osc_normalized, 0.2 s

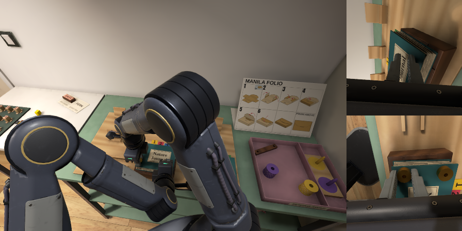R 421 -47 101, -1 0 -100, 86 -52 0, 25. L 354 -147 106, 74 -38 -56, -50 26 -83, 12. Base. Camera 46 -33 714, 64 -29 -71, -41 -91 0

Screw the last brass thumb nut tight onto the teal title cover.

[-0.002, 0.000, -0.001, -0.002, -0.007, -0.486, 0.37, 0.000, 0.000, 0.000, 0.000, 0.000, 0.000, 0.77, 0.000, 0.000, 0.000]
